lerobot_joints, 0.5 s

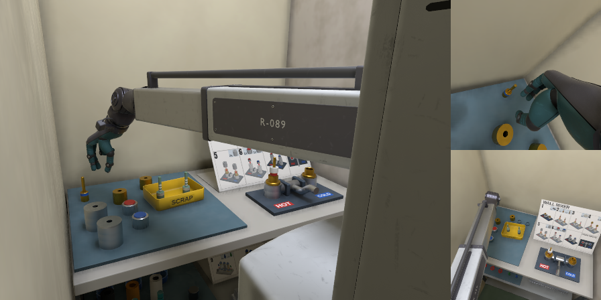R joints -20 87 243 14 -53 -24, 803 331 119, -1 0 -100, 78 63 0, 31, tips 15 24 122, 24 70 123, 6 70 123, -9 32 78, -18 32 70. Torso joints 699. Base. Camera -147 353 433, 88 -39 -28, -40 -92 2
{"j1.pos": -20.2, "j2.pos": 86.9, "j3.pos": 242.6, "j4.pos": 14.1, "j5.pos": -52.5, "j6.pos": -23.6, "grip.pos": 34, "thumb_x.pos": 14.7, "thumb_y.pos": 24.0, "thumb_z.pos": 121.6, "index_x.pos": 23.7, "index_y.pos": 70.2, "index_z.pos": 123.4, "middle_x.pos": 6.2, "middle_y.pos": 70.4, "middle_z.pos": 123.0, "ring_x.pos": -8.6, "ring_y.pos": 31.5, "ring_z.pos": 78.3, "little_x.pos": -18.4, "little_y.pos": 32.4, "little_z.pos": 70.3, "t1.pos": 698.9, "forward.pos": 0.0, "left.pos": 0.0, "turn_left.pos": 0.0}

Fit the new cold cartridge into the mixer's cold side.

{"j1.pos": -23.6, "j2.pos": 86.6, "j3.pos": 278.9, "j4.pos": 13.3, "j5.pos": -51.4, "j6.pos": -21.9, "grip.pos": 34, "thumb_x.pos": 14.7, "thumb_y.pos": 23.9, "thumb_z.pos": 121.7, "index_x.pos": 23.6, "index_y.pos": 70.8, "index_z.pos": 122.8, "middle_x.pos": 6.1, "middle_y.pos": 69.6, "middle_z.pos": 122.9, "ring_x.pos": -8.5, "ring_y.pos": 31.1, "ring_z.pos": 77.3, "little_x.pos": -18.1, "little_y.pos": 32.5, "little_z.pos": 70.6, "t1.pos": 698.9, "forward.pos": 0.0, "left.pos": 0.0, "turn_left.pos": 0.0}
